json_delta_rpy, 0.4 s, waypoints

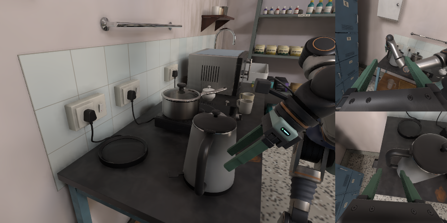R 506 -426 171, 7 -60 -79, -100 -5 -4, 52. L 376 63 343, 26 -96 -7, -91 -27 32, 80. Camera 887 -408 436, -83 -39 -40, -43 90 1

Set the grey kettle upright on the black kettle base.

{"right": {"position": {"x": 10.0, "y": -56.0, "z": -58.3}, "rotation": {"roll": -0.6, "pitch": -0.1, "yaw": -0.3}}, "left": {"position": {"x": 0.0, "y": -0.1, "z": 0.0}}}
